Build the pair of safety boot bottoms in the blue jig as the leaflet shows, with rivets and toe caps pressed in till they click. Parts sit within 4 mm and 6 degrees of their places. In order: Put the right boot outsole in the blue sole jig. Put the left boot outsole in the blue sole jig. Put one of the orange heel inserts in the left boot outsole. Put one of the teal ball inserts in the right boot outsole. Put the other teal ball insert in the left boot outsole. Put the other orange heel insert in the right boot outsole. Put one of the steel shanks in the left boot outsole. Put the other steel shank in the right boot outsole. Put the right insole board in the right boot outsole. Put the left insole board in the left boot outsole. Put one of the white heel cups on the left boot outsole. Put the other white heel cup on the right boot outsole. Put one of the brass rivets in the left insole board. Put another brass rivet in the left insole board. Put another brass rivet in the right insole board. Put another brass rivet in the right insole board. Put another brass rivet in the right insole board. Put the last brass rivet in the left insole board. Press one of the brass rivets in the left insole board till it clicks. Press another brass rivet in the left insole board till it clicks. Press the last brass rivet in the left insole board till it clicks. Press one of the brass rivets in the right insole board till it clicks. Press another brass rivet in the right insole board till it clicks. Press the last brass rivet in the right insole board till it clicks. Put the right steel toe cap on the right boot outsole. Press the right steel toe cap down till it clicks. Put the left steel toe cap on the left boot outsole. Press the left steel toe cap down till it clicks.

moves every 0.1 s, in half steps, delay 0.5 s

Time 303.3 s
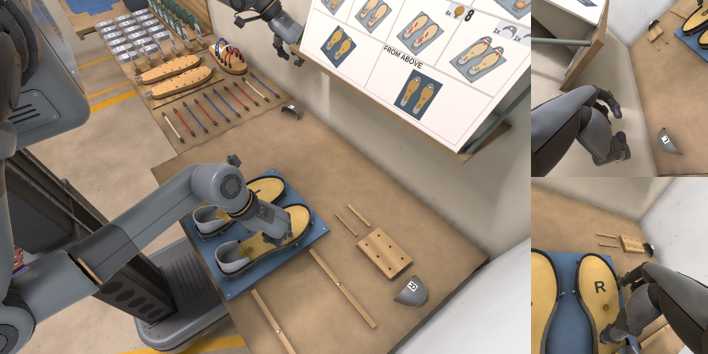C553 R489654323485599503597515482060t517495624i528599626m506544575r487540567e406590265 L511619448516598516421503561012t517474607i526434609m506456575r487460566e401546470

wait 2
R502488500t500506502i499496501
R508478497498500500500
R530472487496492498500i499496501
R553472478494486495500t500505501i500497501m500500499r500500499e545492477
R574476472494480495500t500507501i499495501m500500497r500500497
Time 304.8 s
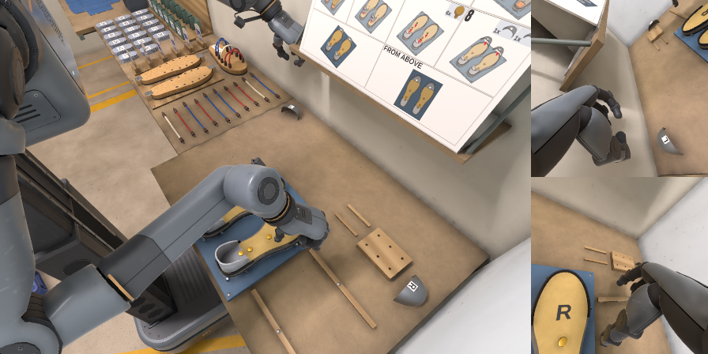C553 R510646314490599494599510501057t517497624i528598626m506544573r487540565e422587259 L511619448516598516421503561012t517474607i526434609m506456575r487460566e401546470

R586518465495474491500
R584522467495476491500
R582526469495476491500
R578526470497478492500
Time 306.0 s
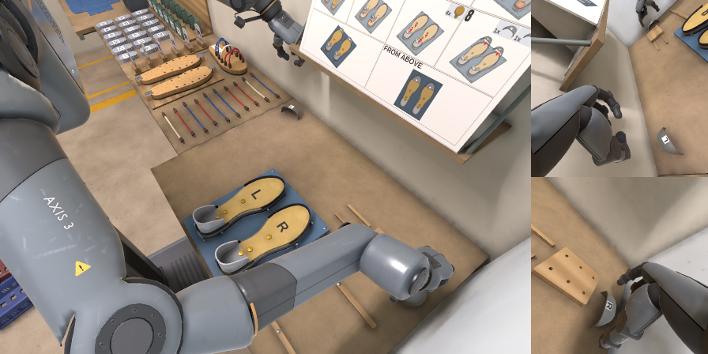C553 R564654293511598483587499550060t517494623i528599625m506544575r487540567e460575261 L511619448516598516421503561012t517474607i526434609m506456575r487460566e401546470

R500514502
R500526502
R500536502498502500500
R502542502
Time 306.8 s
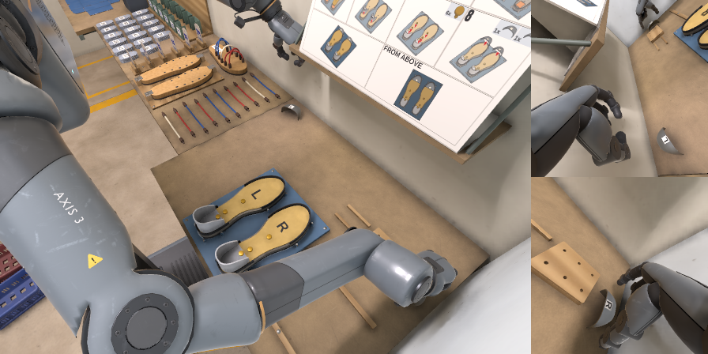C553 R566658292513598483586498552060t517494623i528599625m506544575r487540567e462576263 L511619448516598516421503561012t517474607i526434609m506456575r487460566e401546470

hold
Rt500503500i500497500
Rt500505500i499495500
Rt500505500i499495500
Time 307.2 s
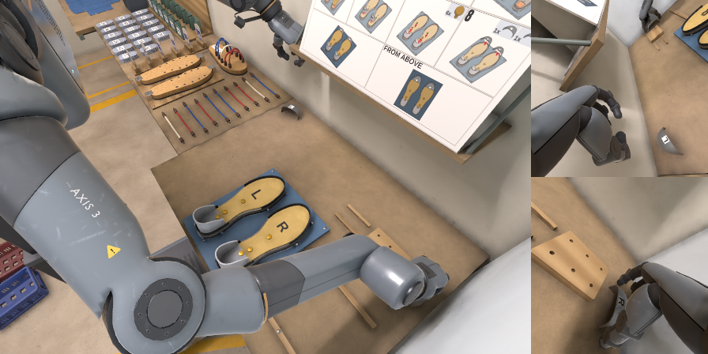C553 R566665292513597482586498551060t517494623i528599625m506544575r487540567e463580268 L511619448516598516421503561012t517474607i526434609m506456575r487460566e401546470

Rt500505500i500495500
Rt500505500i500495500
Rt500505500i500495500
Rt500505500i500495500
Rt500505500i500495500
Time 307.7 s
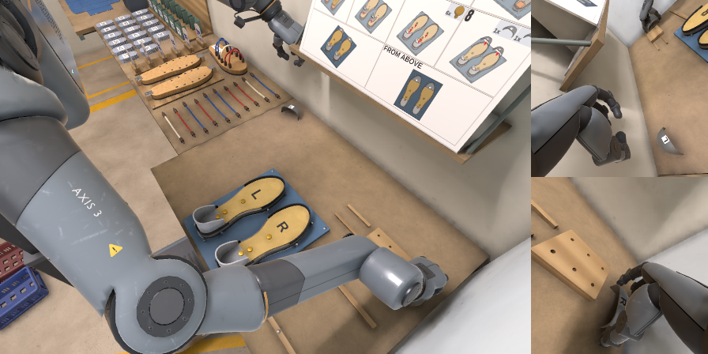C553 R567666292513597482586498551056t517497624i528595625m506544575r487540567e463580269 L511619448516598516421503561012t517474607i526434609m506456575r487460566e401546470

Rt500504500i500496500
Rt500511500i499490500m500500497r500500498
Rt501518500i499483499r500500497
Rt502519500i499481499m500500497
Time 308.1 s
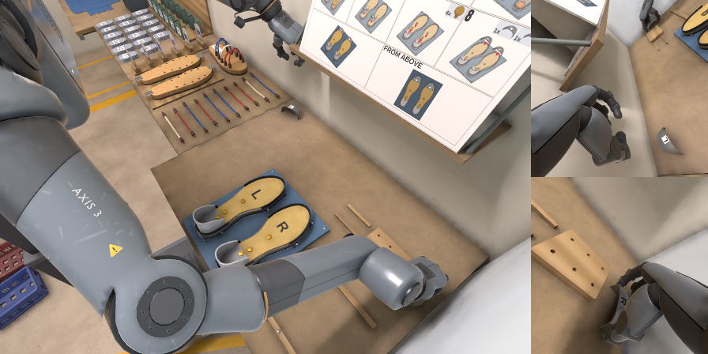C553 R567666292513597482586498551045t517504623i527588625m506544575r487540567e463580269 L511619448516598516421503561012t517474607i526434609m506456575r487460566e401546470

Rt502520499i498480498m500500497r500500497
Rm500500497r500500497
Rm500500497r500500497
Rt503519499m500500497r500500497
hold
R500498500m500500497r500501497
R500488502
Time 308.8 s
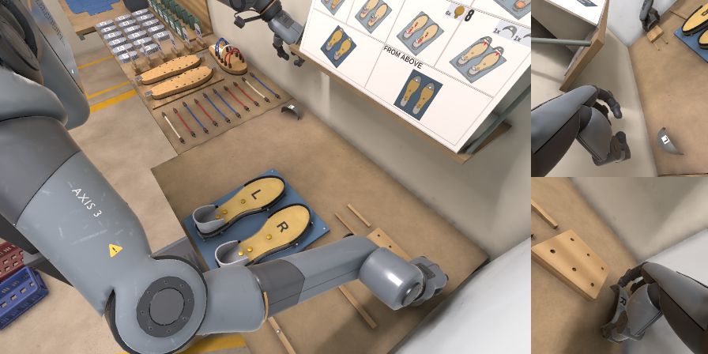C553 R567666292513597482586498551042t516506624i527586625m506544571r487540564e463580269 L511619448516598516421503561012t517474607i526434609m506456575r487460566e401546470

R497474506500496500500m500500497r500501498
R492464521500484498500
R485460541500472500500t504519499m500501498r500501499
R482466550500466500500
R482472554502464500500
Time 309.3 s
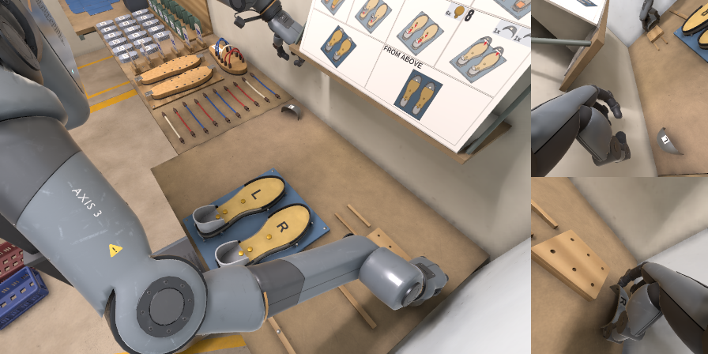C553 R567666292513597482586498551042t515506624i527586625m506544567r487541559e463580269 L511619448516598516421503561012t517474607i526434609m506456575r487460566e401546470

R480478554502464502500
R478478552500464502500
R474478551500462500500
R469480547500464500500
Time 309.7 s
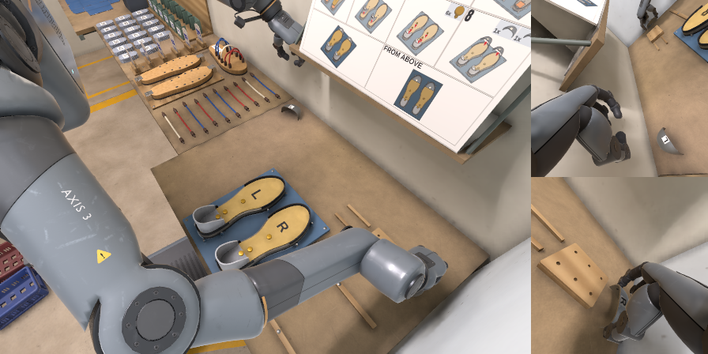C553 R565660297515597483580498560042t516506624i527586625m506544564r487542557e463575264 L511619448516598516421503561012t517474607i526434609m506456575r487460566e401546470

R465480544500464500500
R461484542500462502500
R459486540502462502500
R456488537502464500500
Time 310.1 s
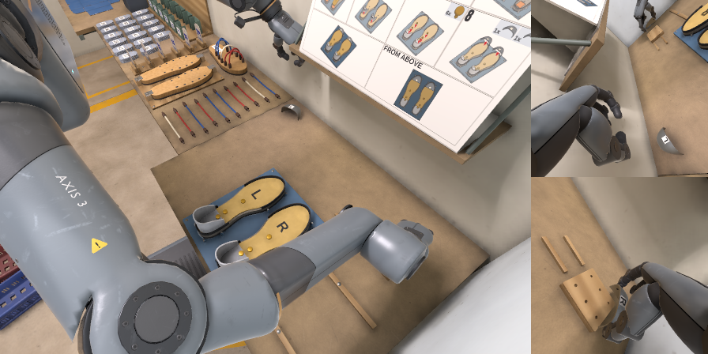C553 R561654309519597488560498580043t517506624i527586625m506545563r486542557e467567261 L511619448516598516421503561012t517474607i526434609m506456575r487460566e401546470

R450490533500464500500
R446492530500464502500
R444494530500464502500
R441496528500464500500
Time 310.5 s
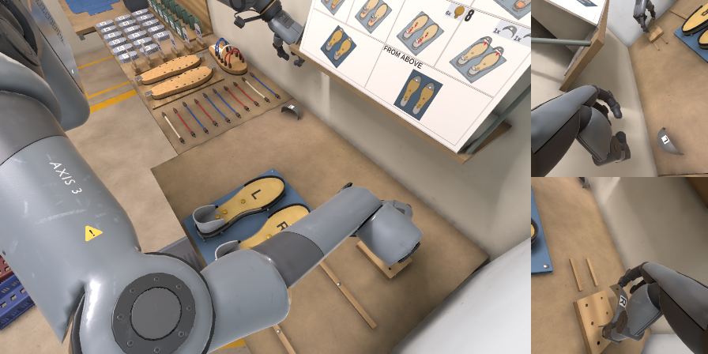C553 R555651318522597493539498592043t517506624i527586625m506545563r486542557e470561259 L511619448516598516421503561012t517474607i526434609m506456575r487460566e401546470

R433500523500464500500
R429502520500464500500
R428502518500464502500
R424504518500464502500
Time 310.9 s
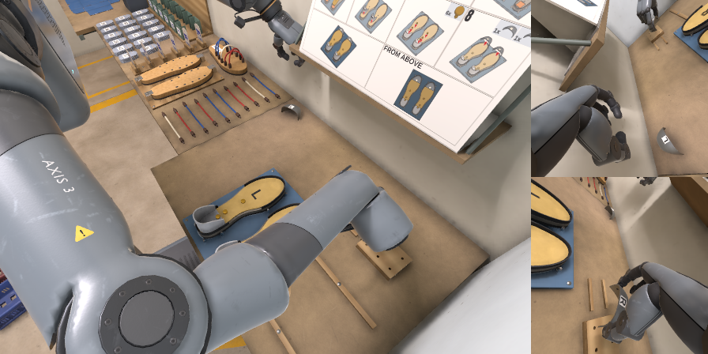C553 R543648327522598500509498600043t517506624i527586625m506545563r486542557e469559258 L511619448516598516421503561012t517474607i526434609m506456575r487460566e401546470

R424506516500464500500
R428504516500466500500e498494496
R444502512500474502500
R465502508500484502500
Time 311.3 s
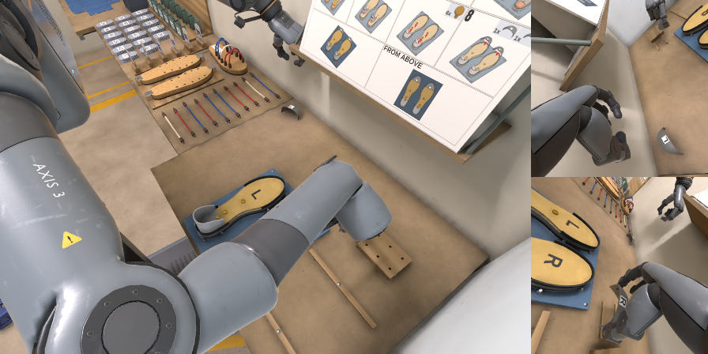C553 R529648332522597506481498598043t517506624i527586625m506545563r486542557e467558256 L511619448516598515421503561012t517474607i526434609m506456575r487460566e401546470

R483502504500492502500
hold
hold
R502508500500506496500
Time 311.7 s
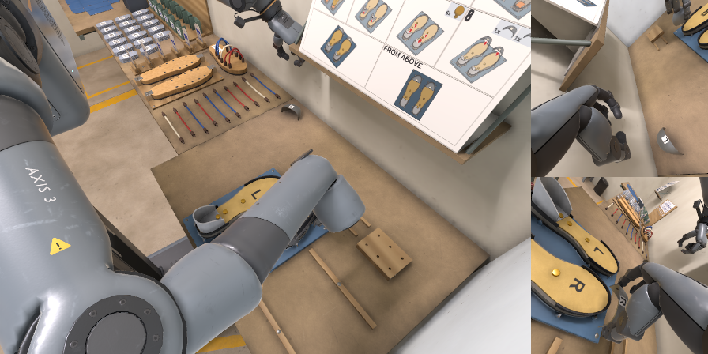C553 R513649336519597511456498590043t517506624i527586625m506545563r486542557e466557254 L511619448516598516421503561012t517474607i526434609m506456575r487460566e401546470

R502518500501510494500
R500528500499512494500
R502534500499512494500
R502526500501508494500
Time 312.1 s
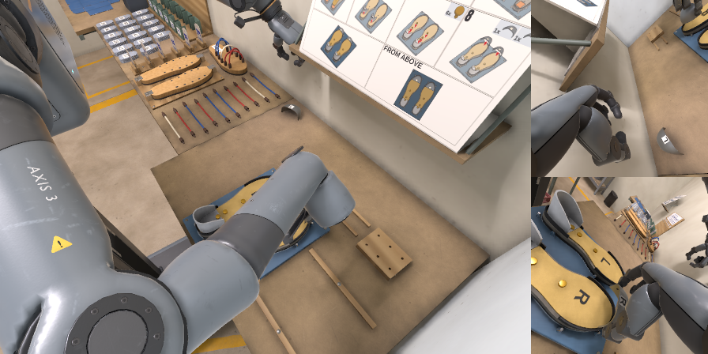C553 R508650338517598513449498586043t517506624i527586625m506545563r486542557e466558254 L511619448516598516421503561012t517474607i526434609m506456575r487460566e401546470

R500516500
R500508500
hold
hold
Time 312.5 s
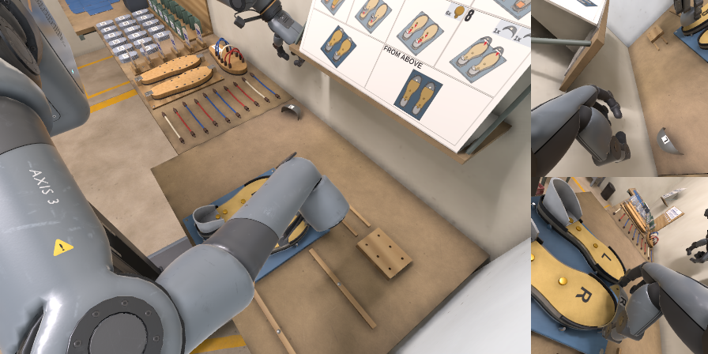C553 R508653337521597511454500589043t517506624i527586625m506545563r486542557e465559254 L511619448516598516421503561012t517474607i526434609m506456575r487460566e401546470

R502506498500500502500
hold
R500504498t502514500i499486500
R500502498t501505500i500495500
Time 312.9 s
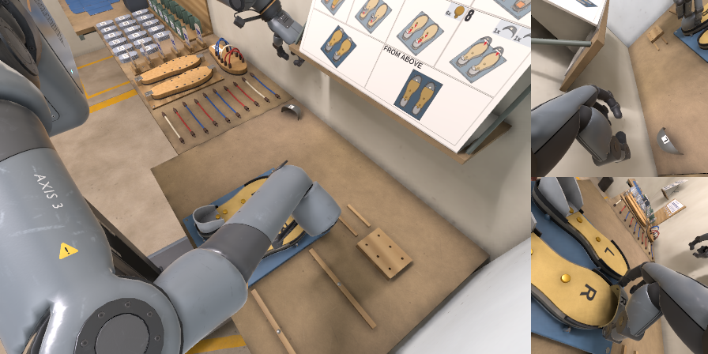C553 R509657338524596510457501590043t516506624i527586625m506545563r486542557e464561255 L510619448516598516421503561012t517474607i526434609m506456575r487460566e401546470

R500500498t500499500i500501500
Rt500498500i500501500
Rt500498500i500501500
Rt501497500i500501500
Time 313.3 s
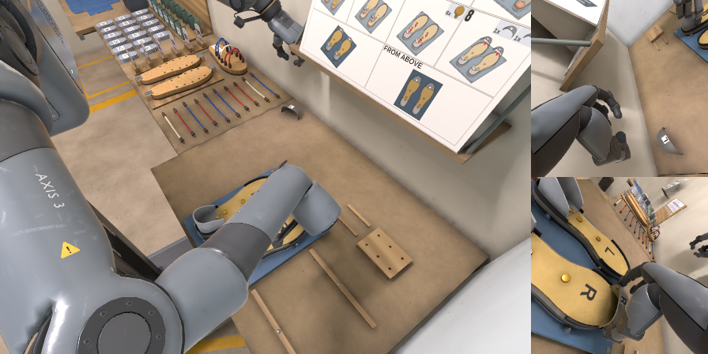C553 R509657338524597510457501590042t516506624i527586625m506545563r486542557e464561255 L511619448516598515421503561012t517474607i526434609m506456575r487460566e401546470

R500498500t501494500i501506500m500500502r500499501
Rt501495500m500499506r500499505
Ri500503500m500498507r500498506
Rm500499507r500498506
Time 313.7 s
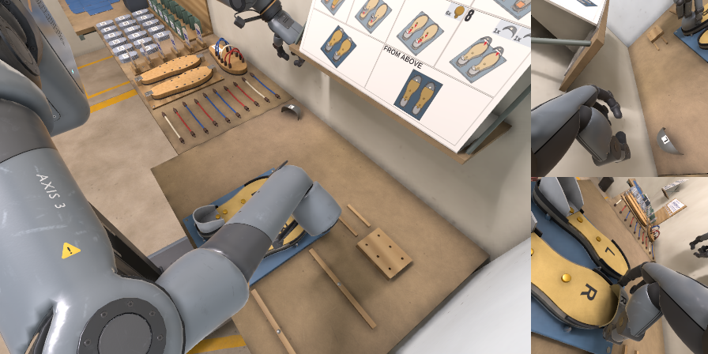C553 R509657338524597510457501590046t515505623i527589625m506545563r486542557e464561255 L511619448516598516421503561012t517474607i526434609m506456575r487460566e401546470

Rm500500506r500499505
hold
hold
R500490500r500500501
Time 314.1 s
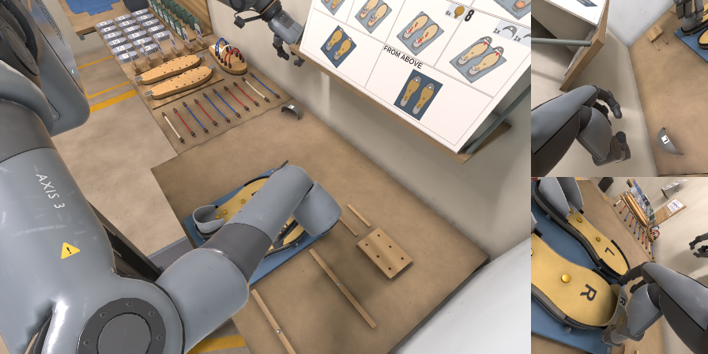C553 R509657338524597510457501590053t516499624i528594625m506544567r487541560e464561255 L511619448516598516421503561012t517474607i526434609m506456575r487460566e401546470

R500476498
R503458494498500500500
R508448487496500498500
R520462468492504495500
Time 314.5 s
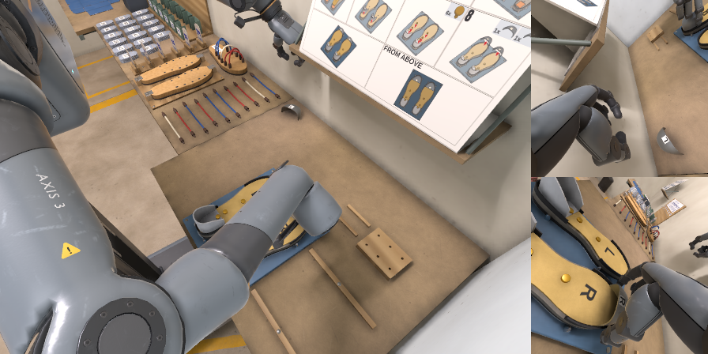C553 R509657338524597510457501590053t516499624i528594625m506544574r487540566e464561255 L511619448516598516421503561012t517474607i526434609m506456575r487460566e401546470

R527486455489506495500
R524506462490504497500
R515518477494502499500
R507522491
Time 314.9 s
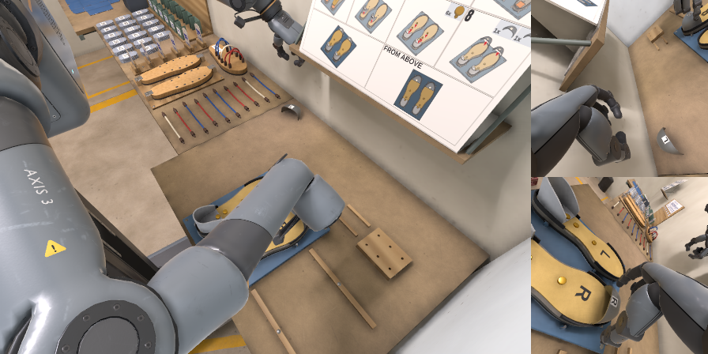C553 R509652337524597510457502590053t516499624i528594625m506544574r487540566e464557253 L511619448516598516421503561012t517474607i526434609m506456575r487460566e401546470

R500522498
R500528498
R502530496
hold
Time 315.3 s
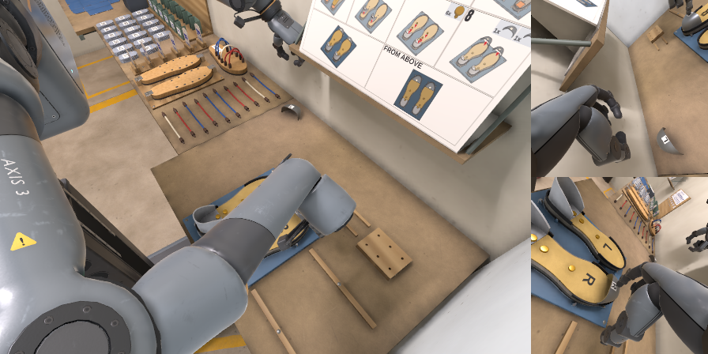C553 R514648328527596502460509591053t516499624i528594625m506544574r487540566e464551251 L511619448516598516421503561012t517474607i526434609m506456575r487460566e401546470

hold
hold
hold
hold
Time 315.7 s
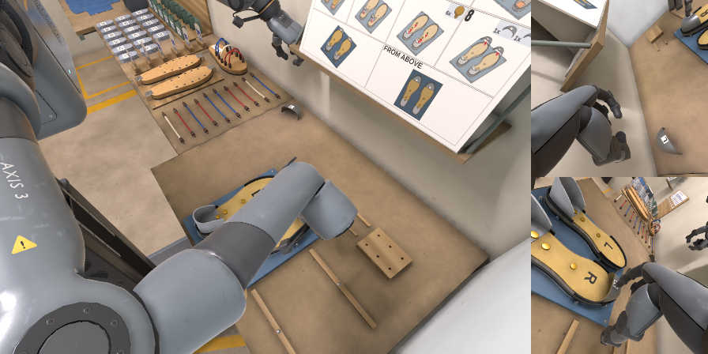C553 R515649328527596504460507591053t516499624i528593625m506544574r487540566e464553251 L510619448516597516421503561012t517474607i526434609m506456575r487460566e401546470

Lt500502504i500496506
Ri500502501 Lt499513512i501484514
Lt499526516i502470515
Lt500531511i502471508
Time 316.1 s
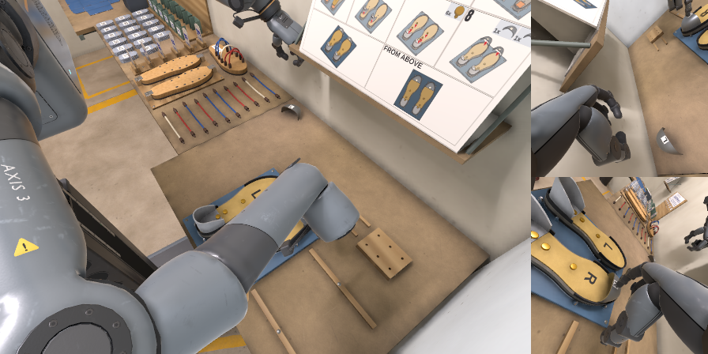C553 R515649329526596505460506591053t516499624i528593625m506544574r487540566e464553251 L510619448516597516421503561012t517474607i526434609m506456575r487460566e401546470

Lt501527502i502479500
Ri500503500 Lt501515498
hold
Ri500503499
Ri500504499
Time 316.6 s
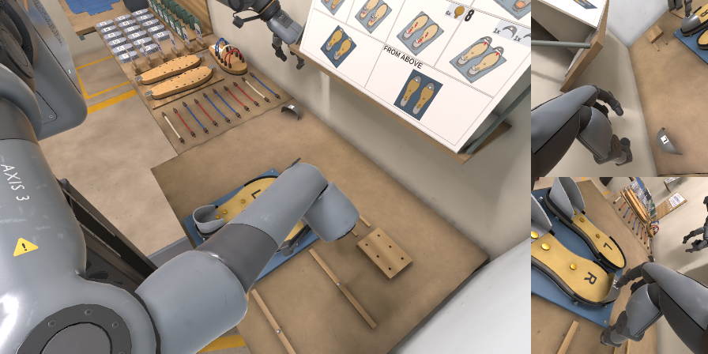C553 R515649328526596505460506591053t516499624i528593625m506544574r487540566e464553252 L510619448516597516421503561033t516486620i527416624m506456575r487460566e401546470

hold
hold
hold
R500512496 Lt500493502i500505502
R500498496 L506506503t500489503i499510503m500500499r500500499
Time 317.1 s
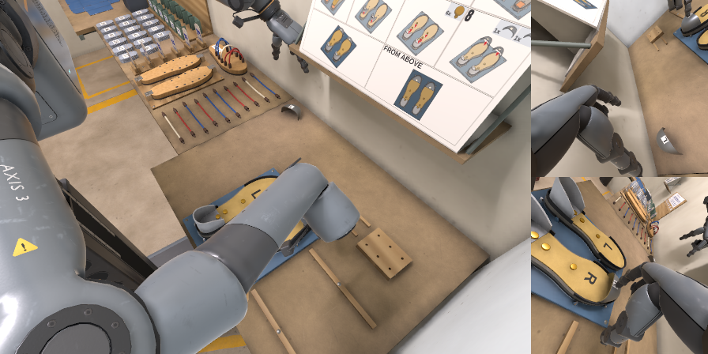C553 R515649328526596505460506591053t516499624i528593625m506544574r487540566e464553252 L510619448516597516421503561070t517513622i529395624m506456575r487460566e401546470

R500494498i500503499 L504514500t500495501i500506501m500500501r500500501
R500492500 L502526498t500496501i500503501m500500499r500501500
R498480500i500499500 L498550500t500495501i500503501m500500497r500500498
R498468498498500498500i500498500e505466494 L498572500t500501500i500499499m500500501r500500501
R500470498 L500588498i500496498m500500502r500500501
R502478500i500498500 L504594500i501495498m500500502
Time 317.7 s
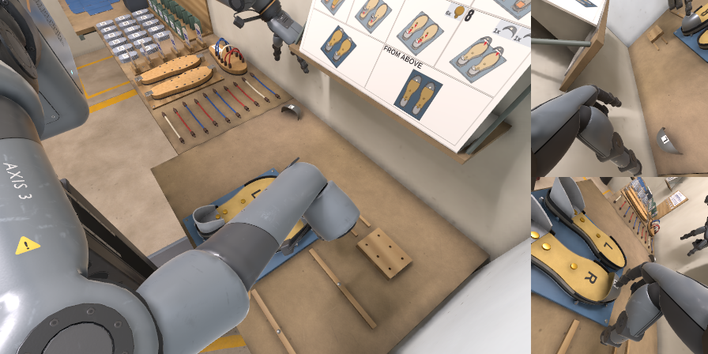C553 R515649328526597503460507591054t516499624i528595625m506544574r487540566e464552251 L511619448516598516420503561063t517507624i528400625m506456575r487460566e401546470

R500488502 L502594502502500500500i501496498
L500582500
L498556500
L498534500
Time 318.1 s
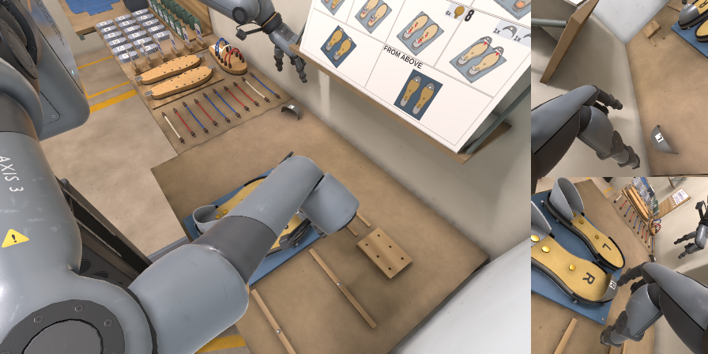C553 R515645328527596501460510591054t516499624i528596625m506544574r487540566e465548250 L511630448515598515420503561056t517502625i528404627m506456573r487460565e403552468

R500500500 L500516502
hold
hold
hold
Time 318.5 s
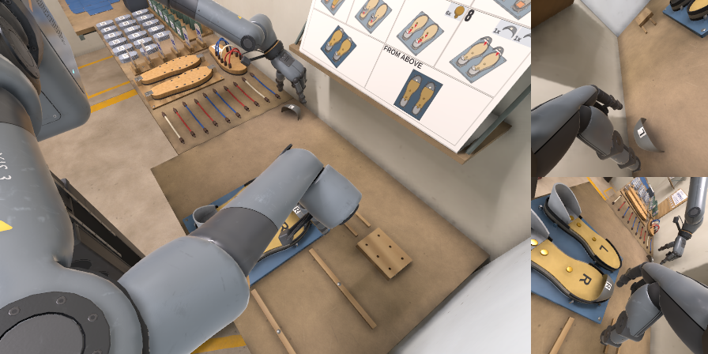C553 R515641328528596501461510591053t516499624i528594625m506544574r487540566e465545250 L511649448515598516421502561059t517505624i528404627m506456575r487460567e407562461

hold
L500500498e494514495
Le483534488
Le480546484
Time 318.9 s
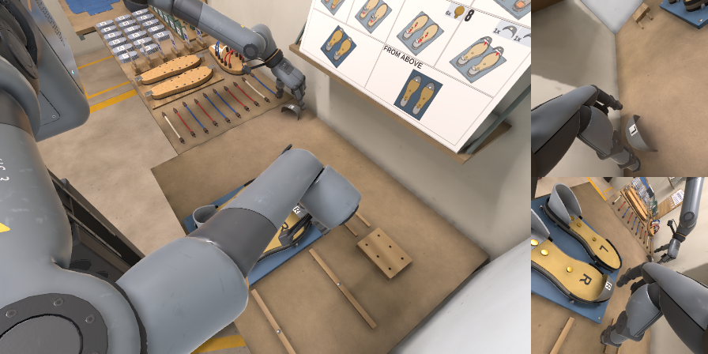C553 R515641328528596501461510591053t516499624i528594625m506544574r487540566e465545250 L511654448515597516421503561059t517505624i528404627m506456575r487460567e408564459

Le480548478
Le483546474
L500500500e485544468
Le488544464
Le492542461
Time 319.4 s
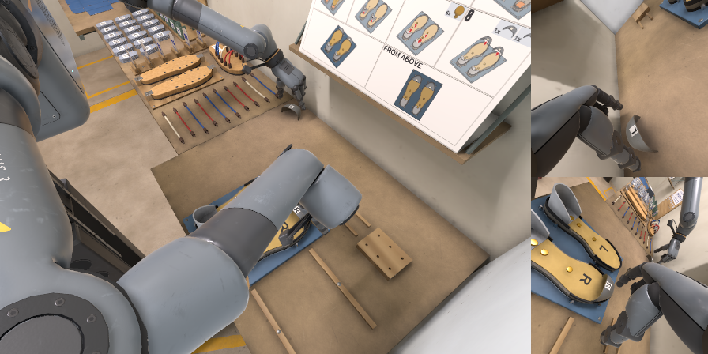C553 R515641328528596501461510591053t516499624i528594625m506544574r487540566e465545250 L512654448515597516421503561059t517505624i528404627m506456575r487460567e407568458

Le497538459
Le499534456
Le503530452
Le504524460
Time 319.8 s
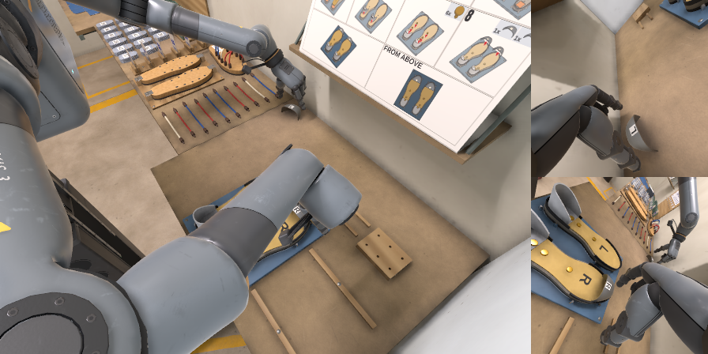C553 R515641328528596501461510591053t516499624i528594625m506544574r487540566e465545250 L511654448515598516421503561059t517506624i528404627m506456575r487460567e403578452

hold
hold
hold
L500502502
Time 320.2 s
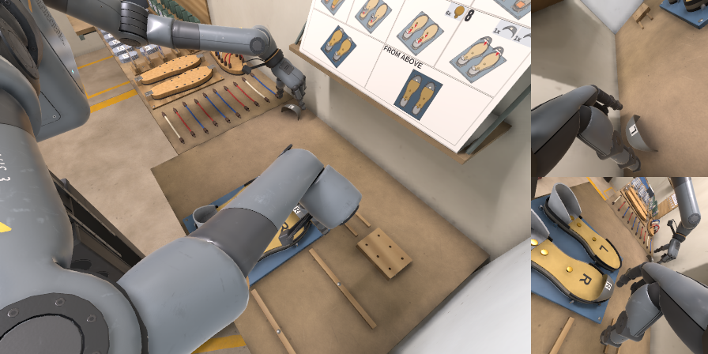C553 R515641328528596501461510591053t516499624i528594625m506544574r487540566e465545250 L511654448515598516421503561059t517506624i528404627m506456575r487460567e402586443

L498512502
L496524500
L498534500500502500500
L498540500
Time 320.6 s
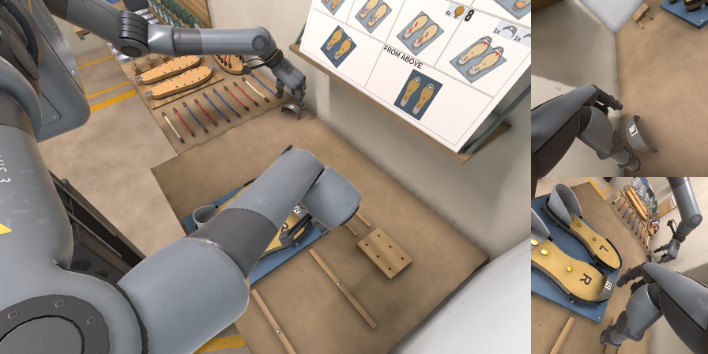C553 R515641328528596501461510591053t516499624i528594625m506544574r487540566e465545250 L511654448515597516421503561059t517506624i528404627m506456575r487460567e402589438

L498536500
L498528500
L500514500
hold
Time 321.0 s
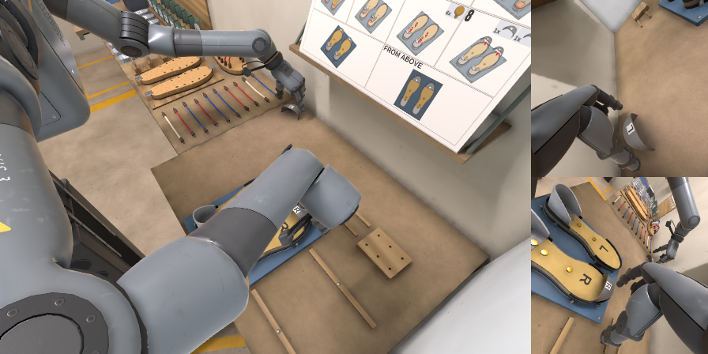C553 R515641328528596501461510591053t516499624i528594625m506544574r487540566e465545250 L511657449515597516421502561059t517506624i528404627m506456575r487460567e402589438

hold
Lt500499500
Lt500496500i500499499
Li500499499
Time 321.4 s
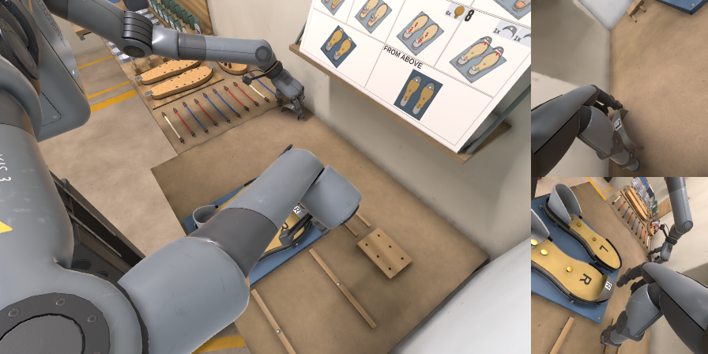C553 R515641328528596501461510591053t516499624i528594625m506544574r487540566e465545250 L511664449515597516421502561059t517506624i528404627m506456575r487460567e405588436

Li500498498
Lt499497499
hold
Lt500497499i500502499
Lt500495500i499505500
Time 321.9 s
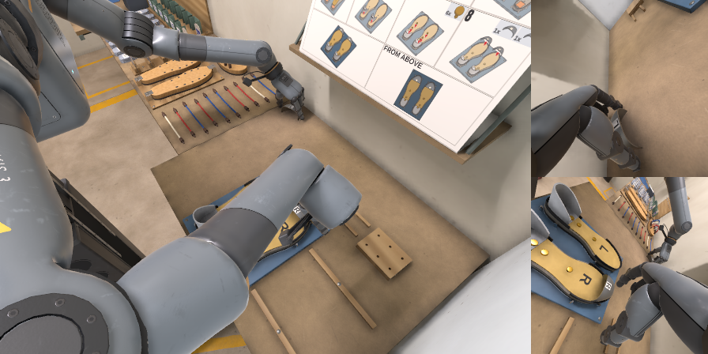C553 R515641328528596501461510591053t516499624i528594625m506544574r487540566e465545250 L511665449516597516421502561057t517504624i528405627m506456575r487460567e406588436

Lt500494500i499506500
Lt500494500i499506500
Lt500495500i499505500
Lt500499500i500501500
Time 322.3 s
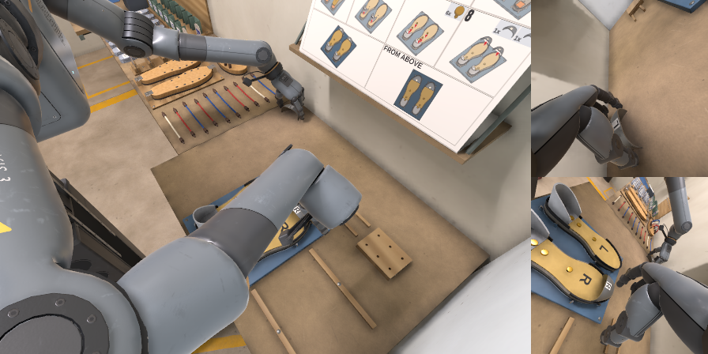C553 R515641328528596501461510591053t516499624i528594625m506544574r487540566e465545250 L511665449515597516421502561053t517499624i528404625m506456575r487460567e406588436

Lt500492500i499508500m500500499r500500499
Lt501485500i499515500m500500497r500500497
Lt501480499i498519499
Lt502481499m500500497r500500497
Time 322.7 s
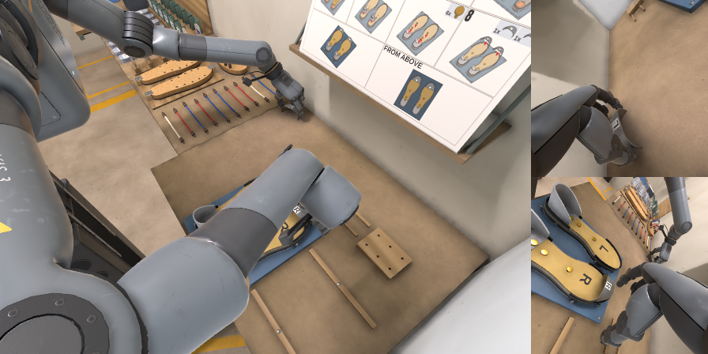C553 R515641328528596501461510591053t516499624i528594625m506544574r487540566e465545250 L511665449515597516421502561044t517494623i527410625m506456575r487460567e406588436

Lt503480498i499519499m500500497r500500497
Lm500500497r500500497
Lm500500497r500500497
L498498500
L498488498i498520499m500500497r500499497
